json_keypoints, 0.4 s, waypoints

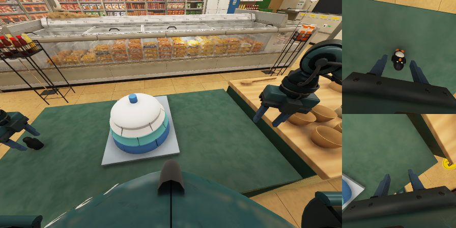R 370 -330 181, 0 0 -100, -34 -94 0, 49. L 368 608 53, 0 0 -100, 100 8 0, 62. Base. Head 0 46. Camera 110 0 481, 70 0 -72, 0 -100 0
{"right": {"points": [370.1, -329.8, 301.0, 381.5, -297.9, 180.8, 357.7, -362.7, 181.1]}, "left": {"points": [368.7, 607.5, 172.7, 409.1, 610.7, 52.6, 327.5, 604.5, 52.8]}, "base": [0.0, 0.0, 0.000], "head": [0.000, 0.799]}

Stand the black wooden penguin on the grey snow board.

{"left": {"points": [368.1, 606.5, 150.6, 408.8, 609.5, 30.5, 327.1, 603.8, 30.6]}, "base": [0.1, -0.1, 0.000]}
